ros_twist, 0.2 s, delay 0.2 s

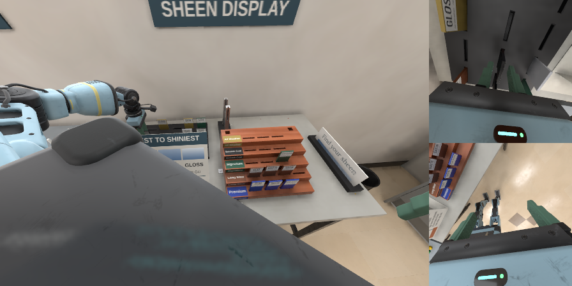R 317 -235 345, 0 0 -100, 1 -100 0, 110. L 334 651 78, 0 0 -100, -79 -61 0, 31. Base. Head 33 47. Camera 80 44 590, 57 38 -73, 55 -83 0

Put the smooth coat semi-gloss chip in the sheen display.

right_twist: {linear: {x: 0.000, y: 0.000, z: 0.000}, angular: {x: 0.00, y: 0.00, z: 0.00}}
right_gripper: {position: 0.110}
left_twist: {linear: {x: 0.000, y: 0.000, z: 0.000}, angular: {x: 0.00, y: 0.00, z: 0.00}}
left_gripper: {position: 0.000}
cmd_vel: {linear: {x: 0.000, y: 0.000}, angular: {z: 0.00}}
head: {pan: 0.00, tilt: 0.00}
